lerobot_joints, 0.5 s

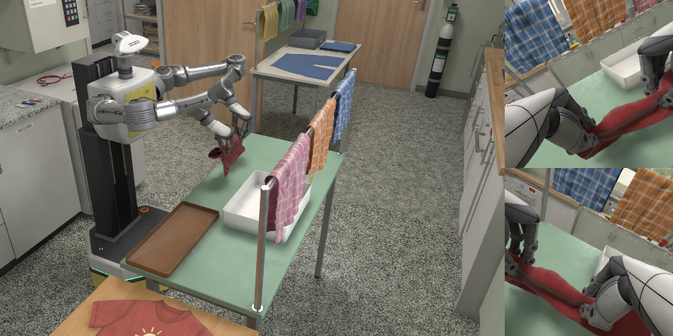R joints 99 52 -82 113 -114 70 -86, 574 -26 947, 4 18 -98, 100 -1 3, 0, tips 16 36 133, 25 50 134, 4 51 136, -12 57 130. L joints 80 65 -74 138 52 -76 100, 574 115 947, 3 -18 -98, -100 0 -3, 0, tips 16 -38 136, 26 -55 136, 9 -55 136, -11 -53 132. Torso joints 595. Base. Camera 1301 -1520 1847, -32 80 -51, 92 40 4
{"right_j1.pos": 99.4, "right_j2.pos": 52.0, "right_j3.pos": -81.8, "right_j4.pos": 113.4, "right_j5.pos": -114.2, "right_j6.pos": 70.0, "right_j7.pos": -86.0, "right_grip.pos": 0, "right_thumb_x.pos": 16.2, "right_thumb_y.pos": 35.7, "right_thumb_z.pos": 133.2, "right_index_x.pos": 25.2, "right_index_y.pos": 50.0, "right_index_z.pos": 134.2, "right_middle_x.pos": 3.8, "right_middle_y.pos": 51.2, "right_middle_z.pos": 135.8, "right_ring_x.pos": -11.7, "right_ring_y.pos": 56.8, "right_ring_z.pos": 130.3, "left_j1.pos": 79.7, "left_j2.pos": 65.1, "left_j3.pos": -74.0, "left_j4.pos": 137.7, "left_j5.pos": 51.6, "left_j6.pos": -76.4, "left_j7.pos": 99.7, "left_grip.pos": 0, "left_thumb_x.pos": 16.4, "left_thumb_y.pos": -38.3, "left_thumb_z.pos": 135.6, "left_index_x.pos": 26.3, "left_index_y.pos": -54.7, "left_index_z.pos": 135.9, "left_middle_x.pos": 8.6, "left_middle_y.pos": -55.1, "left_middle_z.pos": 135.9, "left_ring_x.pos": -11.5, "left_ring_y.pos": -53.4, "left_ring_z.pos": 132.1, "t1.pos": 595.2, "forward.pos": 0.0, "left.pos": 0.0, "turn_left.pos": 0.0}

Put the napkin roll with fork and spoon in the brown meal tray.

{"right_j1.pos": 99.4, "right_j2.pos": 52.0, "right_j3.pos": -81.8, "right_j4.pos": 113.5, "right_j5.pos": -114.2, "right_j6.pos": 70.1, "right_j7.pos": -86.1, "right_grip.pos": 0, "right_thumb_x.pos": 19.1, "right_thumb_y.pos": 64.3, "right_thumb_z.pos": 121.5, "right_index_x.pos": 19.9, "right_index_y.pos": 35.3, "right_index_z.pos": 127.0, "right_middle_x.pos": 5.2, "right_middle_y.pos": 42.3, "right_middle_z.pos": 130.6, "right_ring_x.pos": -11.2, "right_ring_y.pos": 55.1, "right_ring_z.pos": 129.5, "left_j1.pos": 79.7, "left_j2.pos": 65.1, "left_j3.pos": -74.0, "left_j4.pos": 137.8, "left_j5.pos": 51.6, "left_j6.pos": -76.4, "left_j7.pos": 99.7, "left_grip.pos": 0, "left_thumb_x.pos": 21.4, "left_thumb_y.pos": -75.3, "left_thumb_z.pos": 118.6, "left_index_x.pos": 20.0, "left_index_y.pos": -34.9, "left_index_z.pos": 126.7, "left_middle_x.pos": 6.0, "left_middle_y.pos": -44.2, "left_middle_z.pos": 130.0, "left_ring_x.pos": -11.4, "left_ring_y.pos": -51.4, "left_ring_z.pos": 131.4, "t1.pos": 595.2, "forward.pos": -0.4, "left.pos": -10.6, "turn_left.pos": 0.0}
